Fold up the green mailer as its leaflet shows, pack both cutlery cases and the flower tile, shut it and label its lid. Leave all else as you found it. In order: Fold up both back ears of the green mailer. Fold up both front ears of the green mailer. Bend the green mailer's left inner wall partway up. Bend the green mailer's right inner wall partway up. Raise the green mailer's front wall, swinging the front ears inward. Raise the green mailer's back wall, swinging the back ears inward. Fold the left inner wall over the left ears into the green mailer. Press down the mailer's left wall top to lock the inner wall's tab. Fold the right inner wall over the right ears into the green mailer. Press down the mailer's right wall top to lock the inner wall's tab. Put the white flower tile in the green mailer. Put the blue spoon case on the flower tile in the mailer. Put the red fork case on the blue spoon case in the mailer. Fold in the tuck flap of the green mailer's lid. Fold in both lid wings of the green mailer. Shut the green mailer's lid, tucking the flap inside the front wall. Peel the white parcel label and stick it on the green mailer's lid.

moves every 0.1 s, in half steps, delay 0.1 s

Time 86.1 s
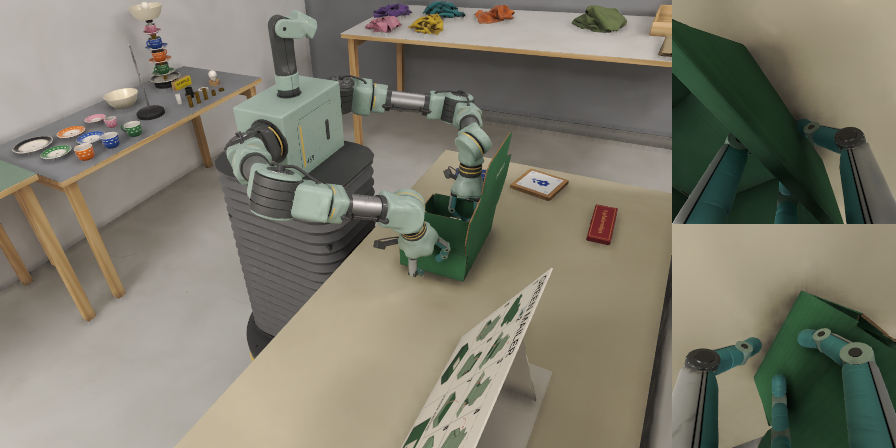C534 R537696497525588539547453575054t500463647i535506645m470510646e458618460 L573708550496600492552509585008t500524647i505503640m495504640e578653625

Ri500530502m492521503
Ri501531502m490519503
Ri501532501m490520502
Ri502533501m491520502 Li478506483
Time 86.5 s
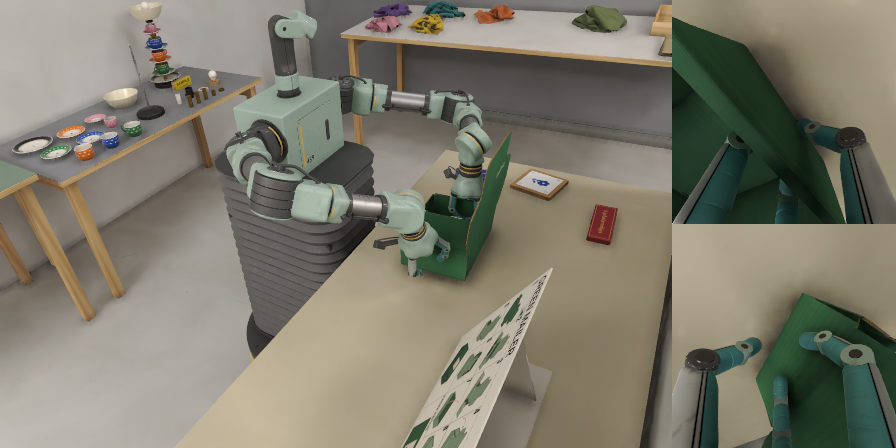C534 R537696497525589539547454575055t500463647i533509646m468514647e458617460 L573708550496600492552509585010t500525647i505504640m495505639e578653625

Ri502534500m491521501
R520506525499498501500t500508500i490512502m507504501
R540512532493496507500t500512500i487503501m512498500
R559520538485492511500t500513500i487502501m512497500
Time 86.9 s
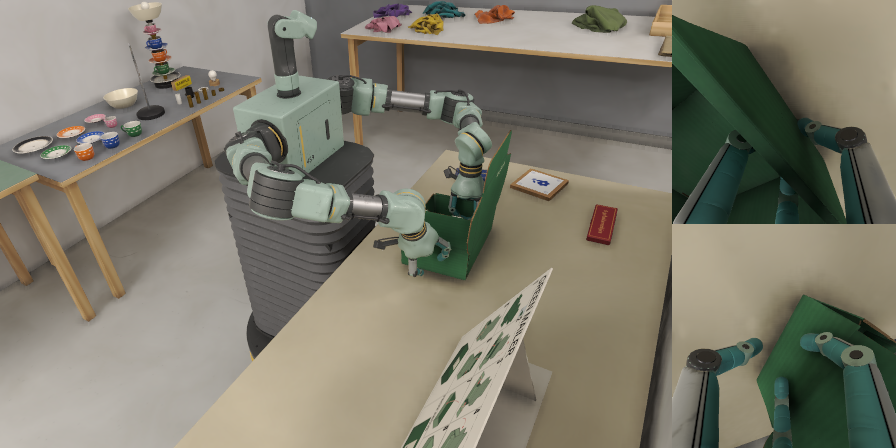C534 R539697498523590538546456577042t500471647i530501645m473506646e460617460 L573708550496600492552509585011t500526647i505505640m495505639e578653625

R572526543481490512500t500513500i484504501m513500501
R569532543475490514500t500513500i483509502m513504502
R553538541468492518500t500504499i489517502m508511501 Lt500464481
R538542536464496522500t500513494i479513497m519506495
